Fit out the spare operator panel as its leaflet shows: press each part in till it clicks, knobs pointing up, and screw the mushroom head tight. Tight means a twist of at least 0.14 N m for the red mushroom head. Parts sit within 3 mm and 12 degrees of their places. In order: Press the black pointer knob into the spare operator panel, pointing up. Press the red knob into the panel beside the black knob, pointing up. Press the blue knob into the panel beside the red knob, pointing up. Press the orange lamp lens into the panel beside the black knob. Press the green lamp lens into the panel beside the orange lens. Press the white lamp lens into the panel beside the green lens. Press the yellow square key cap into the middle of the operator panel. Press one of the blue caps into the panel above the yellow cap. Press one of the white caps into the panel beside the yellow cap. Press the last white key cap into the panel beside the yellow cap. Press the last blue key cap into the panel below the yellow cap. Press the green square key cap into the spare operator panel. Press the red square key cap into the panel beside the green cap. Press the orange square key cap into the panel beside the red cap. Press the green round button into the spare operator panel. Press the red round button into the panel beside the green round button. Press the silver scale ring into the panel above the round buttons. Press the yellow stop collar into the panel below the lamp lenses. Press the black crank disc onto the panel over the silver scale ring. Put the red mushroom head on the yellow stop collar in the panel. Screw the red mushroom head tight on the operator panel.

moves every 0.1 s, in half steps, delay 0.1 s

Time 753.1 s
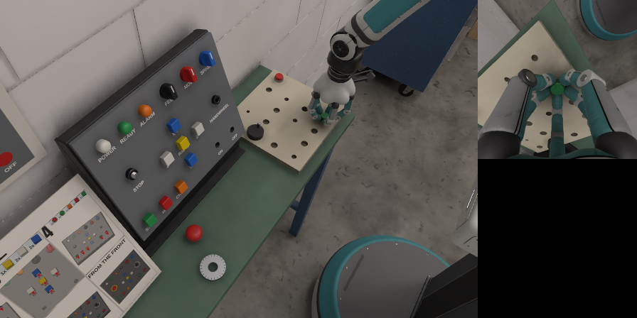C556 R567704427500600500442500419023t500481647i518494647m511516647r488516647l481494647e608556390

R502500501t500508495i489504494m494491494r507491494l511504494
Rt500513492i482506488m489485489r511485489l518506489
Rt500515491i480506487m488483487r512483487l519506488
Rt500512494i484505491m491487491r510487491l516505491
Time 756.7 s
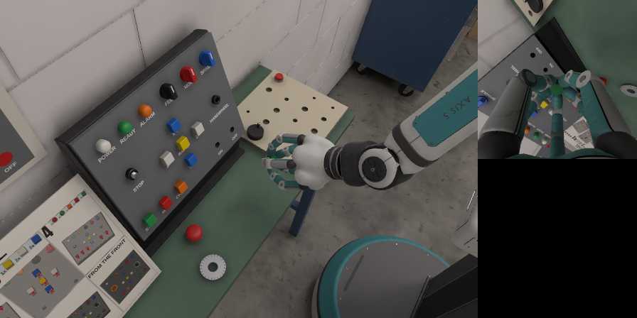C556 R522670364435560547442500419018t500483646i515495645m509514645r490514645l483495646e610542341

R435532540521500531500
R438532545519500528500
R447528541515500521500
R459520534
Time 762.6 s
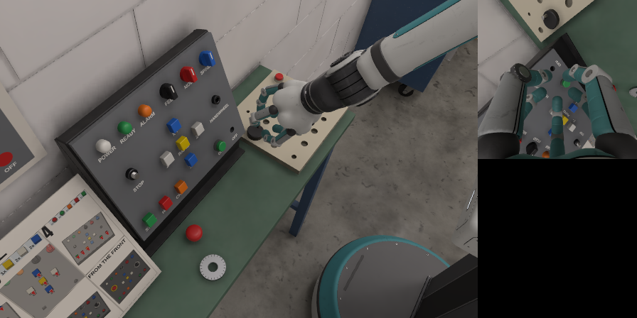C556 R522661385457585531442500419036t500474646i525492647m515521646r485521647l475492646e621537353

R508502548486500482500
R508504552487500480500
R508506560486500477500
R509510571482500474500
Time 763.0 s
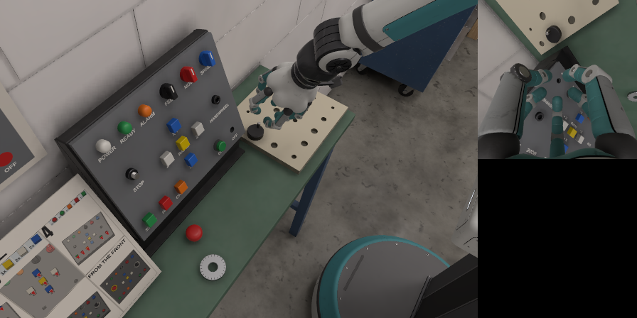C556 R523662394468592524442500419036t500474646i525492647m515521646r485521647l475492646e618538357

R512514582479498471500
R515518589477498471500
R516522594480500474500
R519526597484500477500
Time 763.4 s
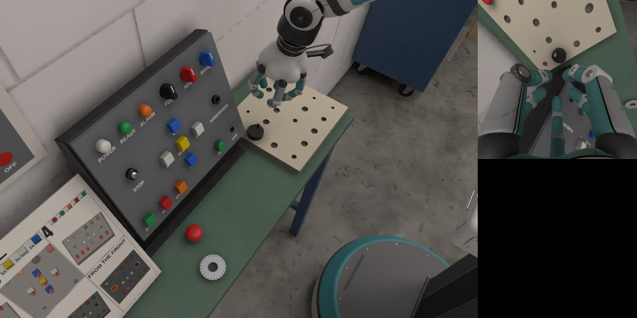C556 R526666413490599507442500418036t500474646i525492647m515521646r485521647l475492646e606548373

R521530597490500485500
R521534597496500493500
R523536596
R526538594
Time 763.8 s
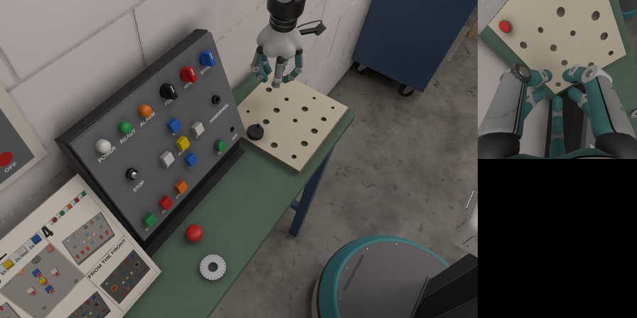C556 R530673434501600499442500418036t500474646i525492647m515521646r485521647l475492646e601559386

R524542592
R525546590
R523548581
R522550570
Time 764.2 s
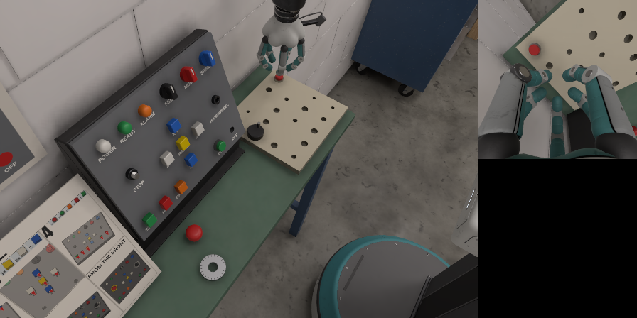C556 R534682452501600499442500418036t500474646i525492647m515521646r485521647l475492646e600567395

R517548552
R512542532
R506526514
R503510503
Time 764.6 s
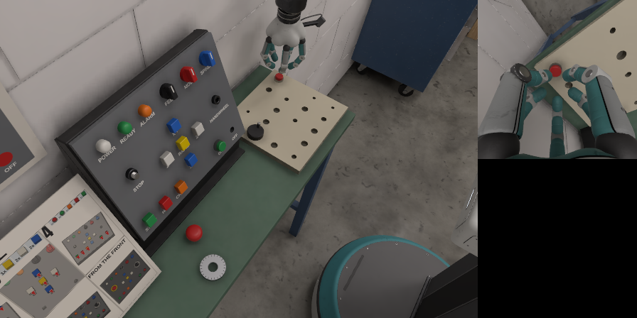C556 R537692464501600500442500418036t500474646i525492647m515521646r485521647l475492646e599577402

hold
hold
R502500499
R502514499
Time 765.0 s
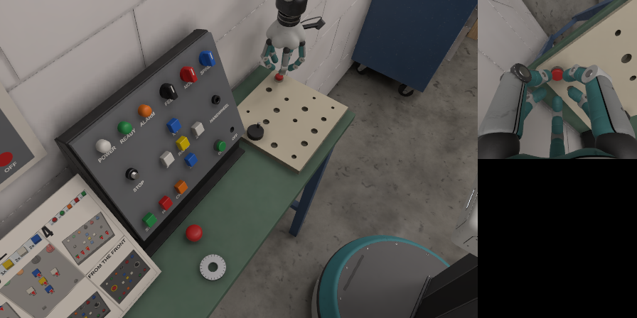C556 R537694465500600500442500418036t500474646i525492647m515521646r485521647l475492646e599578403

R502530501
R502538501
R502538499
R502528499
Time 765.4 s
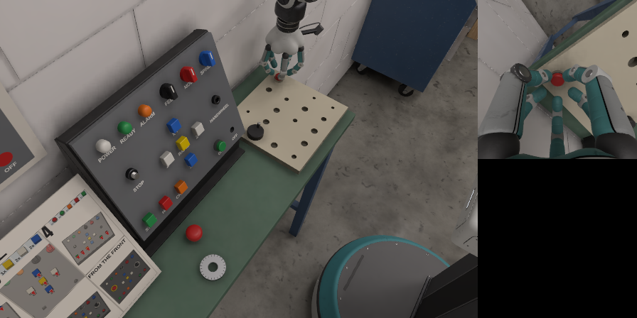C556 R537701465501600500442500418036t500474646i525492647m515521646r485521647l475492646e597582405

R502516499
R502506499
hold
hold
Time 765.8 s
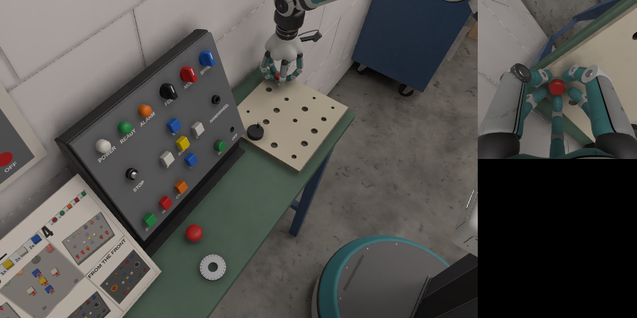C556 R537704465500600500442500418036t500474646i525492647m515521646r485521647l475492646e597583405

Rt500501500i498501500m499499500r501499500l501500500
Rt500505500i495502500m497496500r503496500l504501500
Rt500508500i492503500m495493500r505493500l507502500
Rt500507500i495502500m497496500r503496500l509503500
Ri494502500m497496500r503495500l504502500
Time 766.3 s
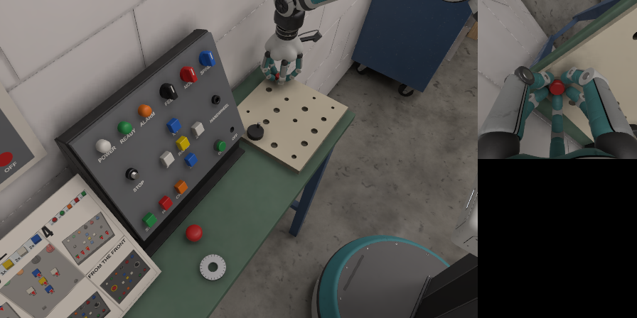C556 R537704465500600500442500418023t500481646i519494647m511516647r488516647l481494647e597583405

Rt500504500m498497500r503496500l504502500
Rt500504498i493502497m496494497r504494497l505502497
Rt500508495i488504492m493490493r508490492l511503493
Rt500509494i486505491m491488491r509487490l514504491
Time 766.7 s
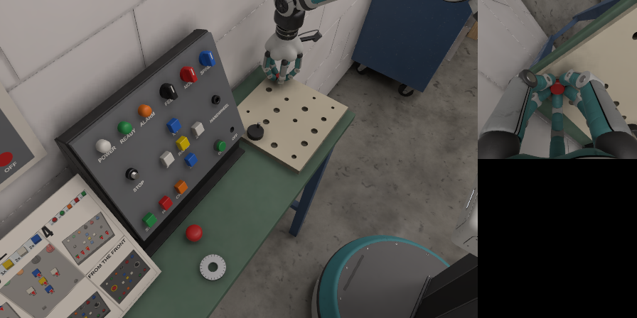C556 R537704465500600500442500418020t500482647i517495647m511515647r489515647l483494647e597583405

hold
Rr508489493
Rl512504493
Ri487504492
R502494501
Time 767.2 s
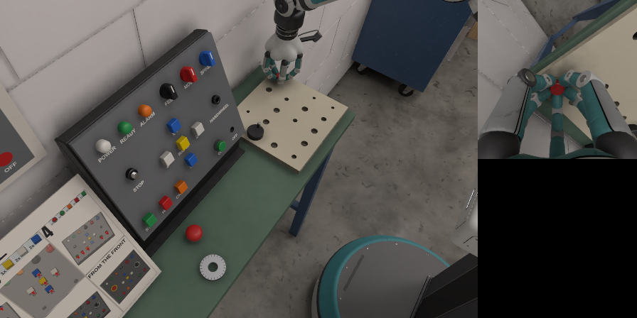C556 R537704465500600500442500418019t500482646i516495646m510514646r490514646l483494646e597583405

R502476499
R502454494
R501434480
R501424461
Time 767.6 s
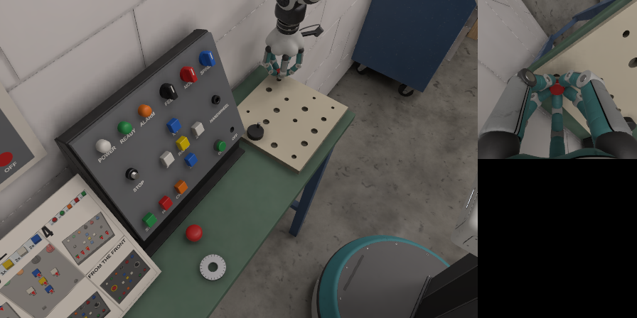C556 R537698464500600500442500418019t500482646i516495646m510514646r490514646l483494646e598580404

R501420442t500510495i487504492r509488491l514504492
R501426428
R500432419t500511494i485505491m491487491r510486490l516504491
R499438413t500513493i483505490m489486490r511485489l517505490
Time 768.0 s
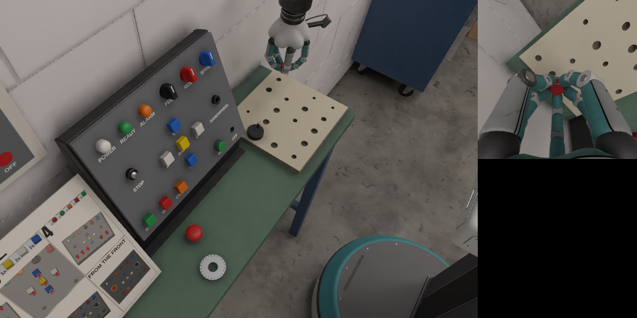C556 R537682450500600501442501418018t500482646i516495646m510514646r490514646l483494646e601565395

R500442411i482506489m489485489r512484489l518506489
R500446409
R501450407r511484488
R501454405499500502500
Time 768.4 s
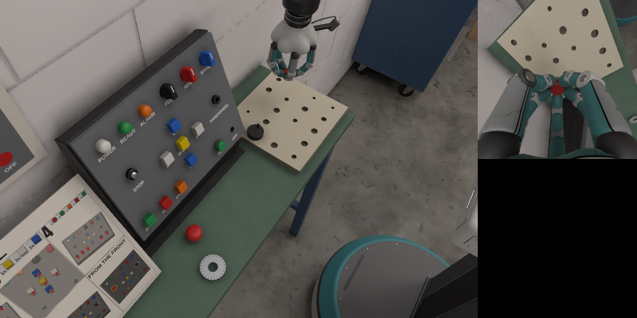C556 R537669430500600501442501418018t500482646i515495645m510513646r490513646l485495645e606552382

R501458405506500510500
R501464405512500518500
R502468411516500523500t500508496i489503494m493489493r508490493l511504494
R503474420517500528500
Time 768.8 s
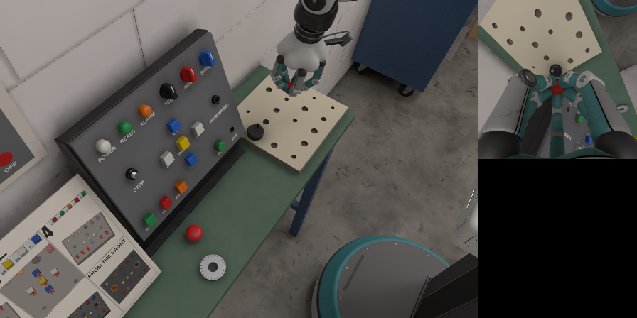C556 R536661410491599508442501419017t500483646i515496645m509514646r491512645l485495645e615542368

R504478426519500530500t500509495l511504493
R502482432521500529500r507490493
R500488442518500526500
R501492452513500520500
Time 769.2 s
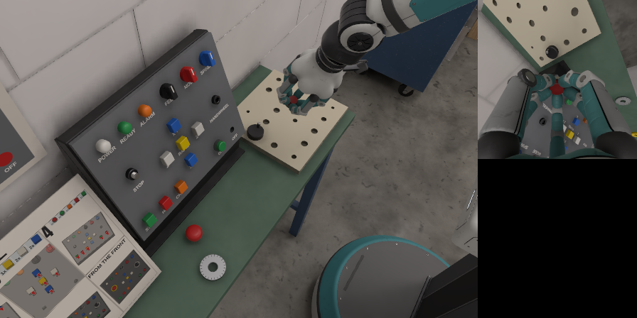C556 R535657393468592524442501419018t500482646i516495645m510513646r491513645l483495645e630533355

R501494459512500518500i487504493m492490493l513503493
R500498463512500518500
R499500466510500515500
R500500469508500515500
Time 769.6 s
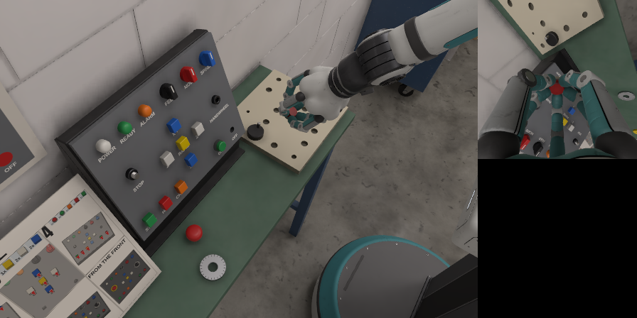C556 R535656385458585531442501419018t500482646i516495646m510514646r490514646l483494646e634532352

R500500471508500515500
R497504472510500515500
R492510475510500515500
R490514475510500515500
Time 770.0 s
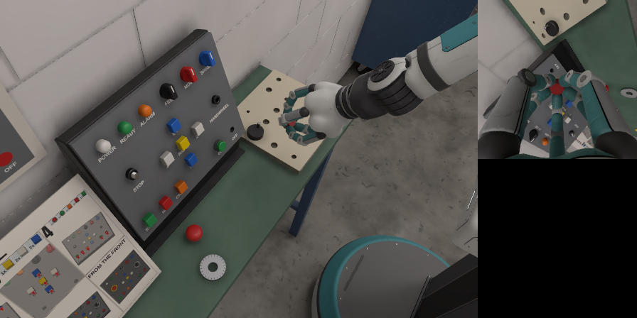C556 R534657379449578537442500418018t500482646i516495646m510514646r490514646l483494646e634532349

R490514475510500515500
R486522484514500518500
R476534496516502523500
R467546505516500525500t500510494i484504491m491489492r509487491l515504491
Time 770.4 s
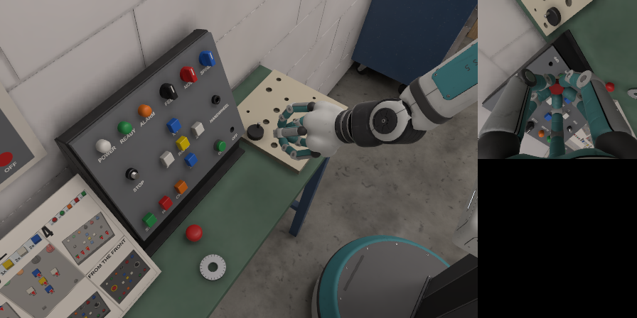C556 R530661375440567544442501419018t500482646i516496646m509514646r490514646l483494646e627534348

R461550520519500528500t500512493i482504489m490488491r510485489l517505490
R457550534521500531500t500513493i480505488m489486490r511483488l519505489
R453548541519498530500i480505487m489486489l519505488
R455540543514500523500
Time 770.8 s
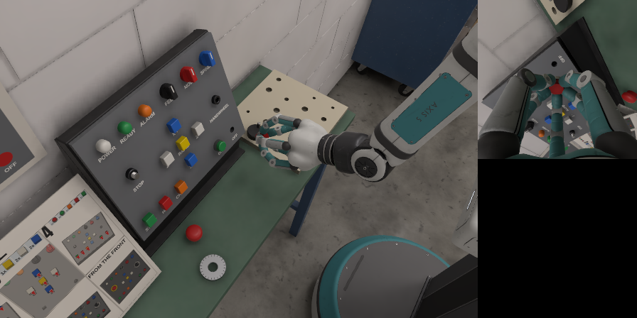C556 R520672380428547552442500419018t500482646i516496645m509513645r490513646l483494645e604545347

R463530537509500513500t500514492
R474518528
R488506513t500513493i481504489m491487491r511485489l519505489
Rt500509495i486502492m494492494r508489492l514504492
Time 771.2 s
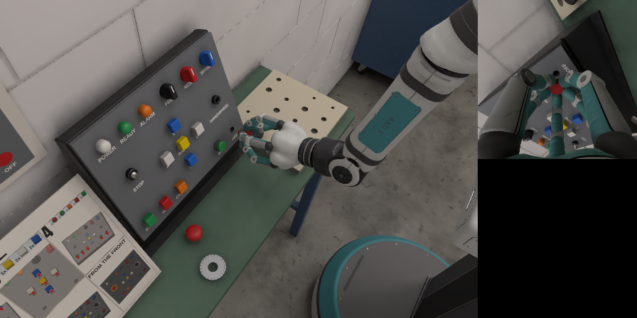C556 R512678386424538553442500418018t500482646i516496645m509513645r490513646l483494645e590557351

hold
hold
R501498502
hold
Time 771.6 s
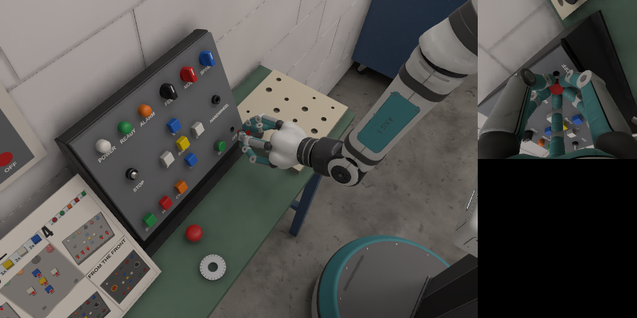C556 R512678386424538554442500418018t500482646i516495645m509514645r490513645l483494645e590557351

R498500506
R493502509
R489504511
R489504511
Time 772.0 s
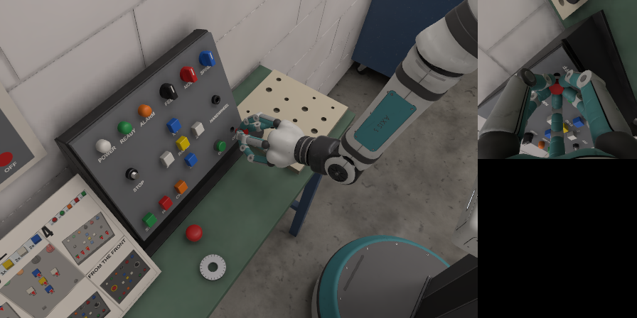C556 R511679388424538554442500418018t500482646i516495645m509514645r490513645l483494645e590558352

R491504510
R493502509
R494502507
R492504506
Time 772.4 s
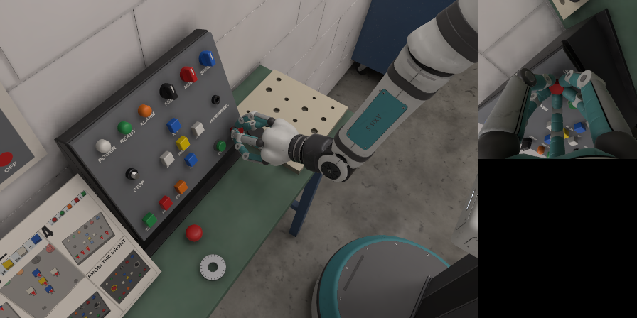C556 R508680390424538554442500418018t500482646i516495645m509514645r490513645l483494645e588559353

R492504508
R493502509t500510495i485502492m494492495r507488493l514503492
R494500507i484502491l515503492
R494502507t500512494i482502490m492490494r508486492l517504491
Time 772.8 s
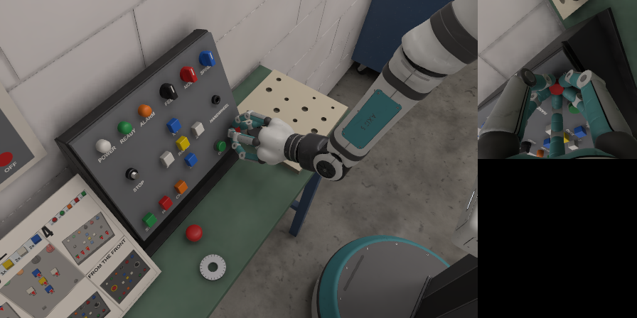C556 R506681391424538554442500418018t500482646i516495645m509514645r490513645l483494645e587561354

Rt500513493i480503488m491488492r510484490l519504489
Rt500514492i479503487m490487491r510483489l520505488
hold
Rr510484489
hold
R496500505
R502496501
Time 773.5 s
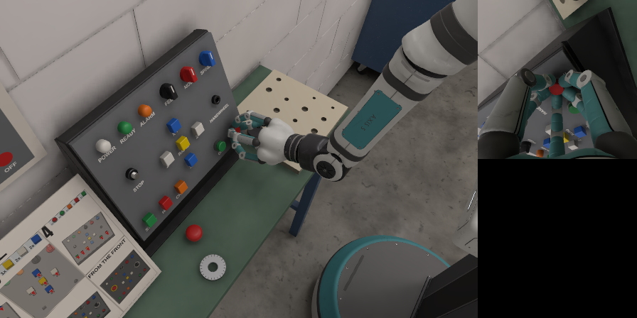C556 R506681391424538554442500418018t500482646i516495645m509513645r490513645l483494645e587561354

R504496501
Ri480503488m491488492l519504489
Rt500513493i481503489r510485490
Rt499514492i479503487r510484489l520504488
Rt500513493i481503489m492489492r509485490l518504489
Rt500506497i491501496m496495497r504493496l509502496
R501498502t500499500i500500501m500500501r500500501l500500501
Ri501500500m500501500r500501500l499500500
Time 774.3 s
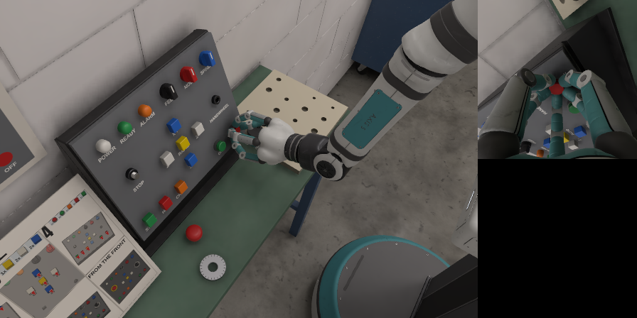C556 R506681391424538553442500418019t500482646i516495646m509514646r490513646l483494646e587561354

Rt500499500
Ri500499499m500500499r499500499l500500499
Rt500498499i501499499m501501499r499501499l499499499
Rt500497500i503498500m502502500r498502500l497499500
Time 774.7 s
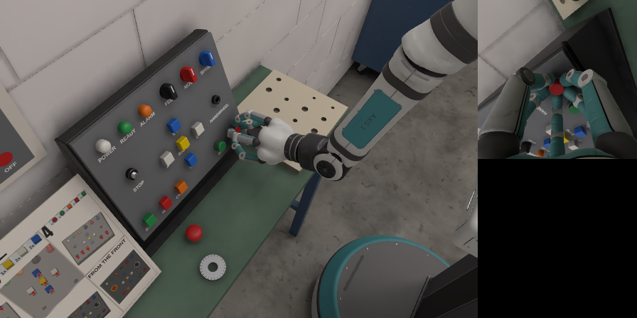C556 R506681391424538554442500418022t500480646i518495646m510515646r489515646l481494646e587561354

R504496499t500499500i501499500m501501500r499501500l499499500
R518488488t500497500i504499500m503504500r497503500l496498500
R532476474t500493501i507498501m505507501r496506501l493498501
R529458454497500495500t500489501i511496501m507509501r494509501l489497501
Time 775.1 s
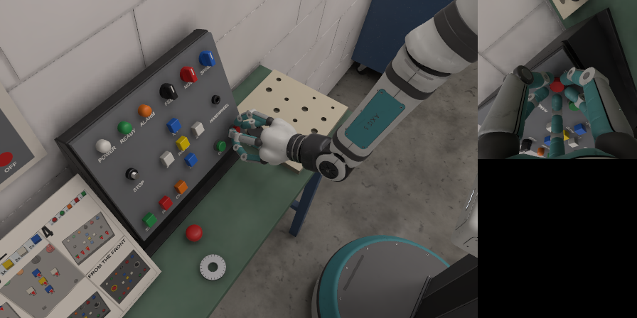C556 R508679389424538553442500418028t500477646i521494645m512518646r487517645l479493645e588560353

R517442440494498486500t500488501i512496501m508510501r493511501l488496501
R505440429488494476500t500488500i512496500m508510500r492511500l488496500
R497446422485492471500t500490500i511496500m507509500r493510500l490497500
R488462422484492469500
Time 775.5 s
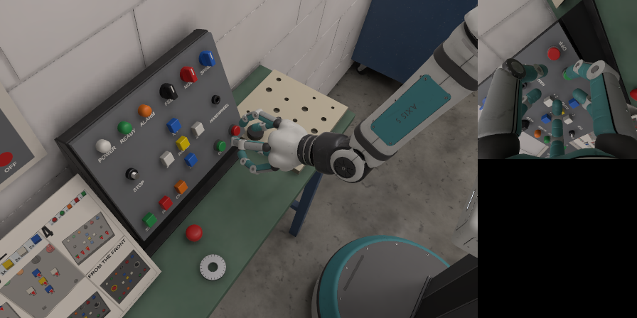C556 R511669375429550549445502417057t500462647i534489646m521529646r479529646l465488646e600548347

R483478425484492469500
R483490433485492471500
R485498442486492475500
R485504448486494475500
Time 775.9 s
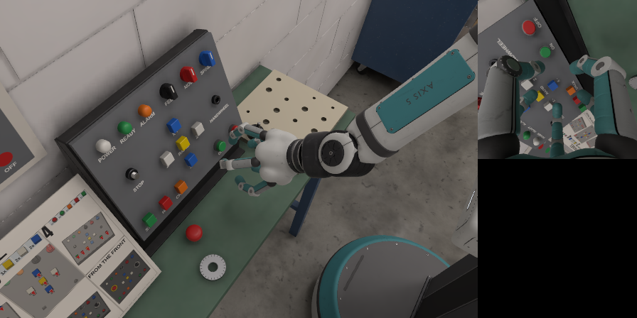C556 R508665359440570539450505413068t500458647i540487646m524534647r475534646l460487646e609542342

R486508453486494475500
R486512455488494476500
R486518455488492476500
R484524452486492475500
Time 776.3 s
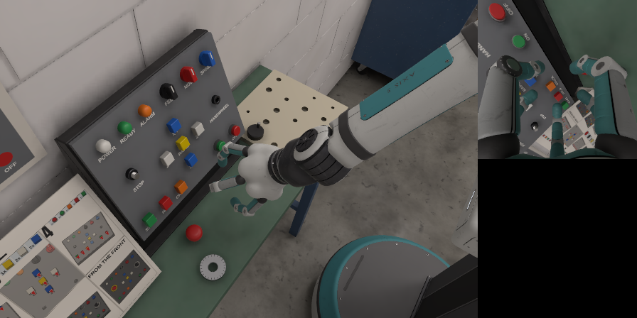C556 R504669347454584528456506410068t500458647i540487646m524534647r475534646l460487646e605545340

R485528450485492473500
R483536448485492471500
R480544445484492469500
R480552445482492468500
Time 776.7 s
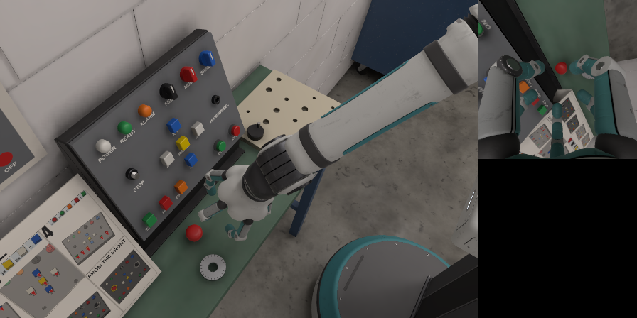C556 R501676337469593518461505408068t500458647i540487646m524534647r475534646l460487646e599550338

R480558447482490468500
R479564449484490469500
R480568453485492473500
R487562465489496480500
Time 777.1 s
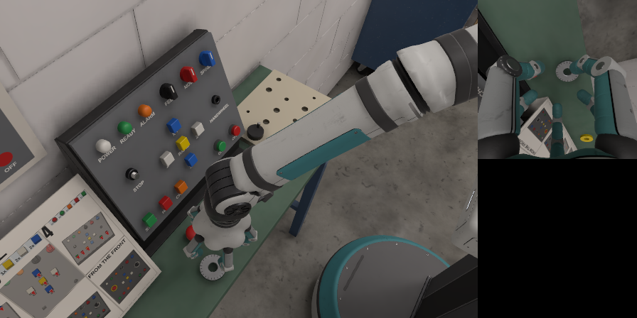C556 R496690324492600505468502405068t500458647i540487646m524534647r475534646l460487646e584565335

R493548479492498490500
R499526489495498496500
R501508498
hold
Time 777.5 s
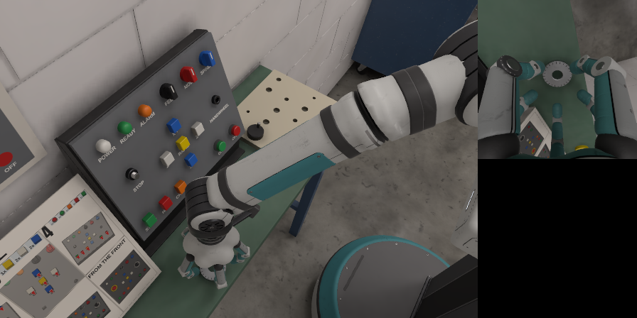C556 R494699320500600500470500405068t500458647i540487646m524534647r475534646l460487646e577577334

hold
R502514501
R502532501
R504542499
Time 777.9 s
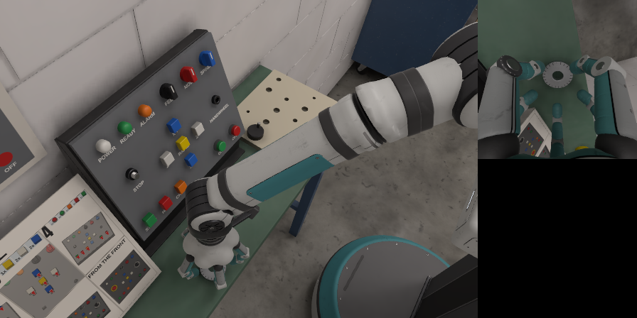C556 R494702320500600500470500405068t500458647i540487646m524534647r475534646l460487646e576578334

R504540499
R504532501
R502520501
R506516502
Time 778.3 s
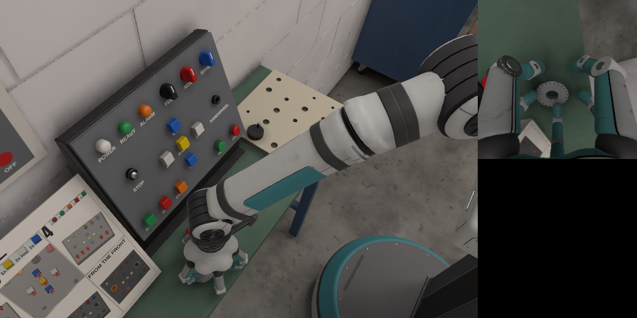C556 R494709319499600499470499405067t500458647i540487646m524534647r477533644l460487646e574583334

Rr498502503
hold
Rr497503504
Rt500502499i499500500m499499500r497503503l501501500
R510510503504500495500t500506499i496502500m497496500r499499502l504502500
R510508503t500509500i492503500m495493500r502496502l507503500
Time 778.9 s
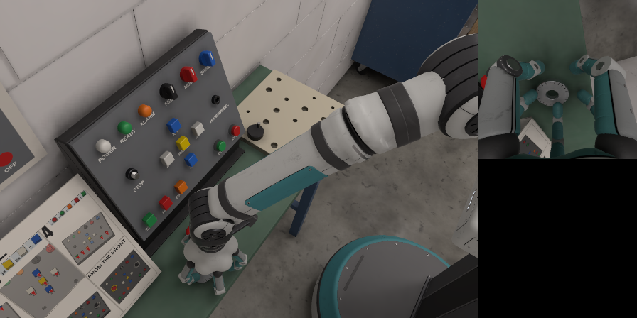C556 R493709319498600499470498405066t500458647i540487646m524534647r478532645l461487646e574583334

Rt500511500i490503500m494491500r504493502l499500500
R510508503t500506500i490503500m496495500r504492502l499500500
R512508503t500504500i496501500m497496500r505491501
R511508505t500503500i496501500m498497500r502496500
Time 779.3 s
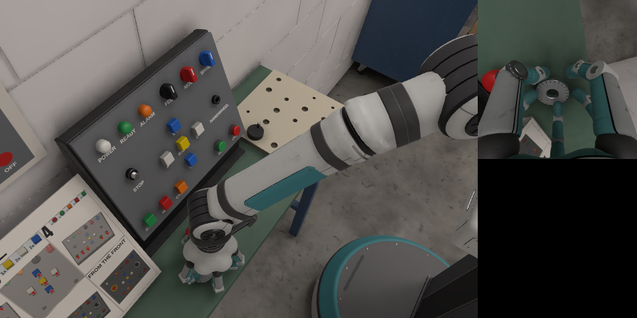C556 R493708319498600499470499405050t500469646i529490646m519526647r479530647l460487647e574582334

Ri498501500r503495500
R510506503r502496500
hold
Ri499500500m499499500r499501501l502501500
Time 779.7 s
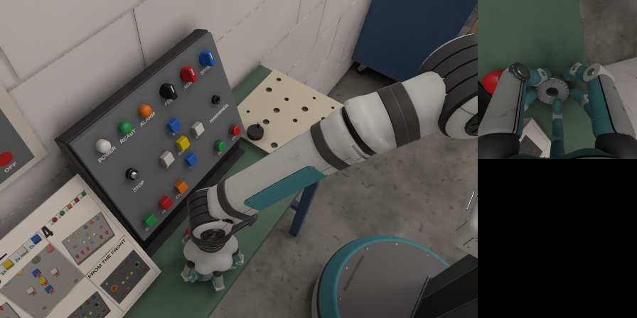C556 R494708320499600499470499405042t500472646i527491646m517523647r482525645l460487647e574583334

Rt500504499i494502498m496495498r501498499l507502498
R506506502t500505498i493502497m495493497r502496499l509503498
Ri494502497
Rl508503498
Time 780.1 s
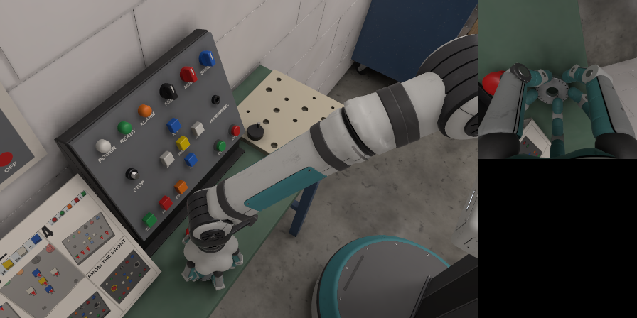C556 R494708320499600500470500405035t500476645i522493644m515520645r485523644l462487646e574583333

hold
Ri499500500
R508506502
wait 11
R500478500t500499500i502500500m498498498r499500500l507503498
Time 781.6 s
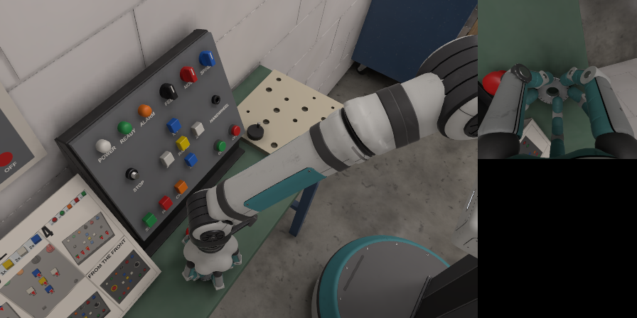C556 R494708320499600500470500405033t500477644i519493643m515519645r485521644l462487646e574583333

R496458501t500492501i509497502m502505500r496506501l503502499
R484450498t500484502i517495503m507512501r492512502l499501500
R480458499t500483502i518494503m508513501r491513502l496500501
R486474498t500489501m507510501l496499501
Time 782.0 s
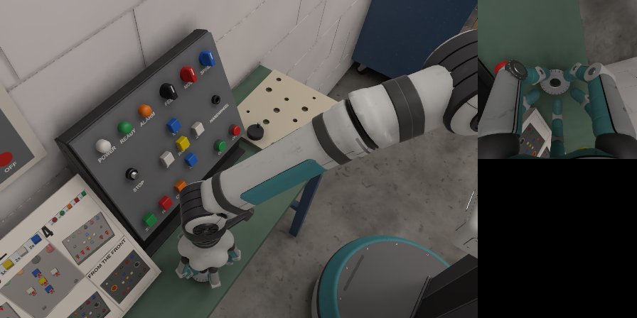C556 R491701319500600500470500405051t500466646i530490646m519526646r480527646l463488646e575581334

hold
hold
hold
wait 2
R500516500
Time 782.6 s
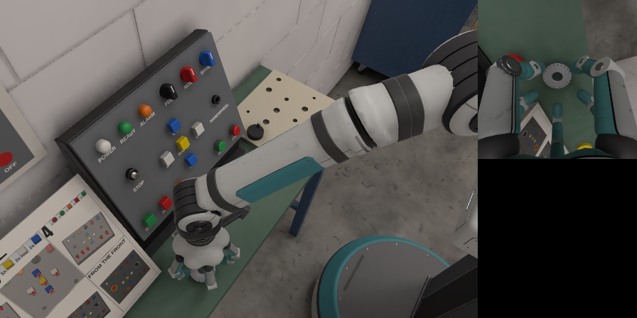C556 R490699319500600500470500405068t500458646i539487647m525534647r476534646l460487647e575581334

R499534498
R499542498
R499540498
R500530500
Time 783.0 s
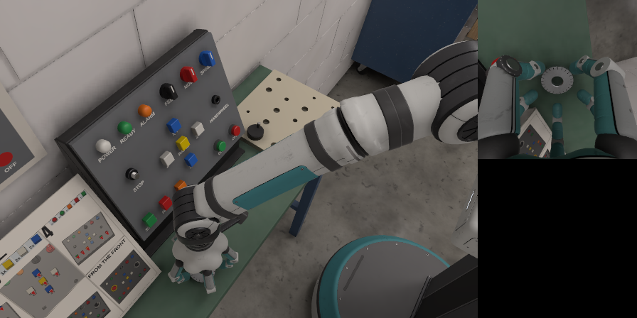C556 R489705319500600500470501405068t500458646i539487647m525534647r476534646l460487647e573586333

R502520501
R502508501
hold
Rm500501500
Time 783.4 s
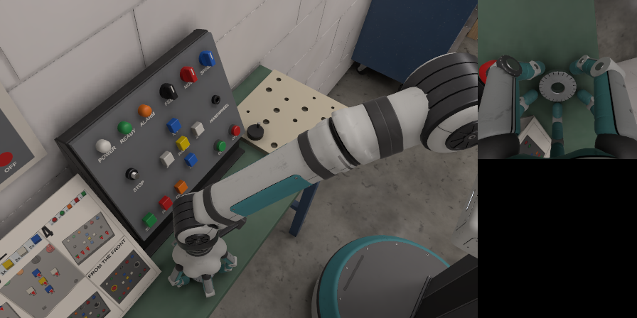C556 R488710319500600500470500405068t500458646i540487647m525533646r476534646l460487647e571589333

hold
Rt500502500i498501500m499499500r501499500l501500500
Rt500505500i495502500m497496500r503496500l505502500
Rt500508500i491503500m495493500r505493500l508503500
Rt500510500i489504500m493491500r506491500l511504500
Rt500502500i498501500m499499500r501498500l502501500
